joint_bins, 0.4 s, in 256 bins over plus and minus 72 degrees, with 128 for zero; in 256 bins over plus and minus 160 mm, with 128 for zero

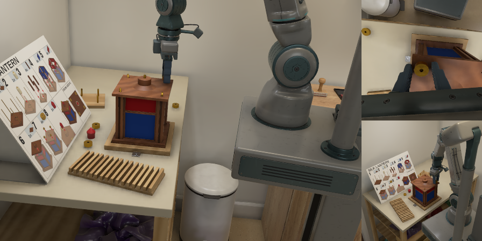R joints -7 16 -25 130 12 36 135, 415 -99 190, 0 0 -100, -32 95 0, 35. Torso joints 549. Base. Camera 170 1045 619, 14 -89 -44, -98 -20 8

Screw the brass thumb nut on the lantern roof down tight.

144 126 146 128 119 127 55 92 128 128 128 128
